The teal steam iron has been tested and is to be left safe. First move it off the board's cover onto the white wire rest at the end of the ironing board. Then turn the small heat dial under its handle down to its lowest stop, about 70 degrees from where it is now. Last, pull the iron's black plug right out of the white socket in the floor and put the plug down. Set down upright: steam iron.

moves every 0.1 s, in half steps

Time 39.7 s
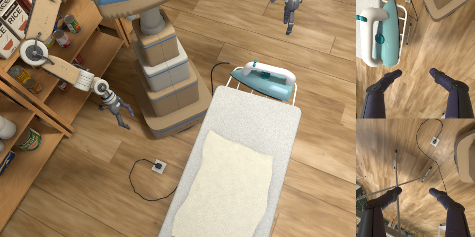C566 R412800382534589468514529595060t500462646i500538647e350695410 L590740455502596473508527596060t500539646i500462647e580665526

R483570501524548505500
R487556503520540503500
R491540502514528502500e535524500
R493522502508516502500
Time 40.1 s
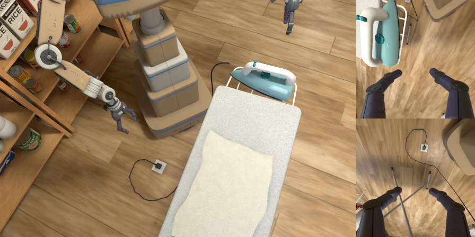C566 R410813382524594474541515590060t500462646i500538647e358703411 L590740455502596473508527596060t500539646i500462647e580665526

R496506501
R498498501500502500500
hold
hold
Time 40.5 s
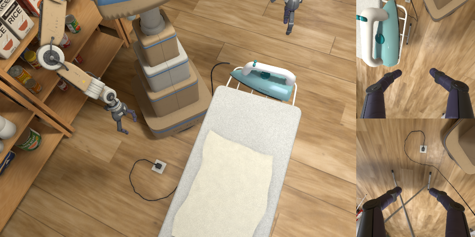C566 R409814382522594474544514589060t500462646i500538647e359704411 L590740455502596473508527596060t500539646i500462647e580666526

hold
hold
R498496501 L496496499
hold
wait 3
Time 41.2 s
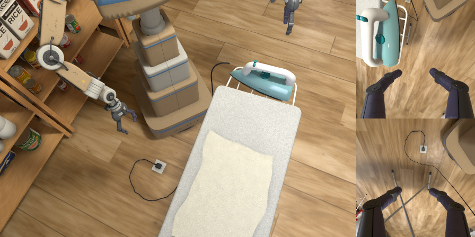C566 R409814382522594474543514589060t500462646i500538647e359704411 L590740454502596473508527596060t500539646i500462647e580666526

R498502501 L498500501
R498508501e499516504 L498508501e499514496
R498514501e494526507 L498516501e499526496
R498520501e495532505 L498520501e499532496
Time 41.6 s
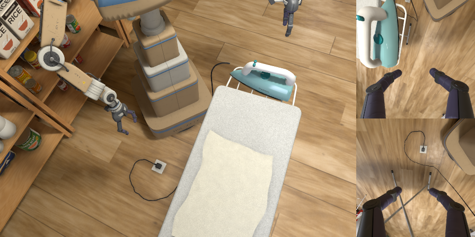C566 R409817382522594474543514589060t500462646i500538647e358707411 L590743454502596473508527596060t500539646i500462647e580668525

R499528502e497538503 L498526501e499538496
R498534501e499544504 L498532501e499544496
R498538499e498546506 L498538501e499548496
R498546501e502552507 L498546501e499550496
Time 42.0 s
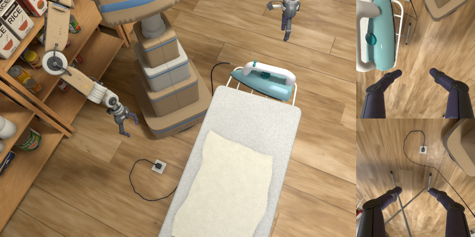C566 R409825382522594474543514589060t500462646i500538647e357715412 L590751454502596473508527596060t500539646i500462647e580677525

R499550504e505554505 L498550501e499552496
R500542500e503548503 L498542501e501548496
R498540501e501546502 L498538501e501546496
R498536501e499544502 L498534501e501542496
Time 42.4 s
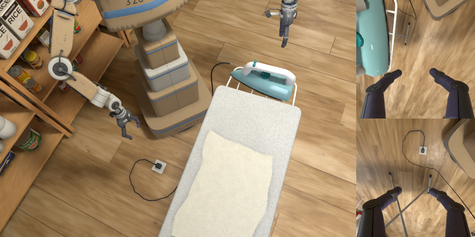C566 R409835382522594474543514589060t500462646i500538647e357726413 L590761454502596473509527596060t500539646i500462647e580688525

R498536501e499544502 L497536503e501544496
R498540501e501546502 L498538501e501546496
R500538500500500500500e502544501 L498536501e501544496
R499538502e500544500 L498538501e501544496
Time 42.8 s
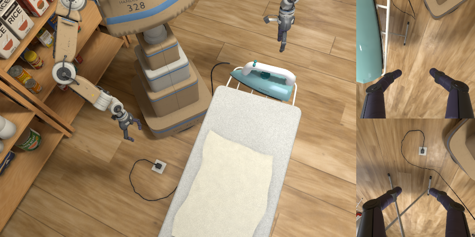C566 R409844382522594474543514589060t500462646i500538647e357735414 L590770455502596473508527596060t500539646i500462647e580697525

R498542501e499546502 L498540501e501548496
R498540501e499546502 L498538501e502548494
R499536502e500544500 L498536501e502544494
R498534501e498542499 L498534501e502542494
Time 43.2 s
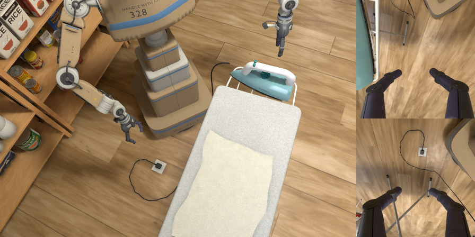C566 R409853382522594474543514589060t500462646i500538647e356745414 L590778454502596473508527596060t500539646i500462647e580707525

R498542501e502546501 L498540501e501546496
R499542502e502546501 L498540501e501546496
R499538502e500546500 L498540501e502546494
R499536502e498544499 L498538501e502546494
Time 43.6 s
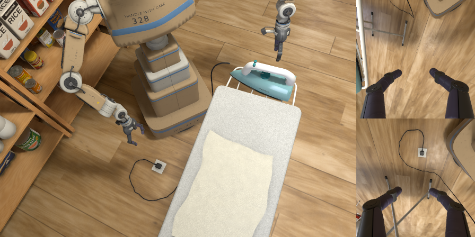C566 R409862382522594474543514589060t500462646i500538647e356754415 L589788455502596473508527596060t500539646i500462647e580716525

R498542501e502546501 L498540501e502546494
R498542499e502546501 L498540501e501546496
R500540500e500546500 L498538501e501546496
R498538501e498546499 L498538501e502546494
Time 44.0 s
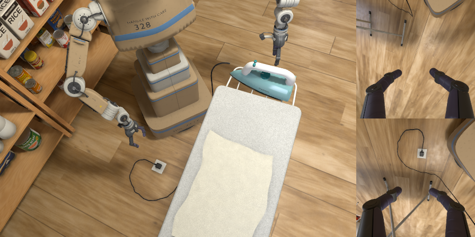C566 R409871382522594474543514589060t500462646i500538647e355764415 L589797454502596473508527596060t500539646i500462647e581726525

R498536501e498542499 L499536502e502544494
R499538502e500542500 L499536502e502544494
R499540502e502546501 L498540501e502544494
R498540501e500544500 L498538501e502544494
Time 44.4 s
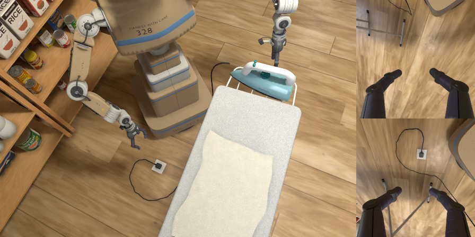C566 R409880382522594474543514589060t500462646i500538647e355773415 L590806455502596473508527596060t500539646i500462647e581735525

R498538501e499544498 L498536501e502544494
R500538500e499546498 L498538501e502546494
R500540500e500548500 L498540501e502548494
R499540502e500546500 L499540502e502546494
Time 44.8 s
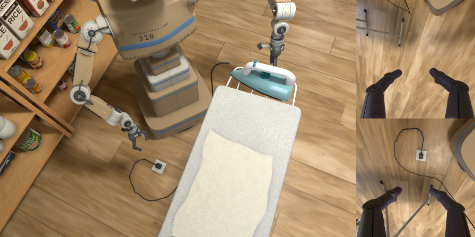C566 R409889382522594474543514589060t500462646i500538647e354783415 L589814454502596473508527596060t500539646i500462647e581745525

R499538502500500500500e501544498 L499536502e502544494
R499538502e499546498 L498538501e502546494
R498540499e498548499 L498540501e502548494
R498542499e500548500 L498542501e502548494
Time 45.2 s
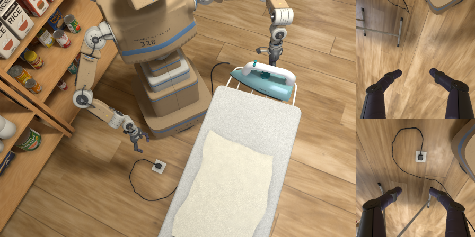C566 R409898382522594475543514589060t500462646i500538647e353792415 L589824455502596473508527596060t500539646i500462647e582754525

R498538499e500546500 L498538501e502544494
R499538502e498544499 L498536501e502542494
R499538502e498546499 L499536502e504542495
R500538500e498546499 L500538500e504544495
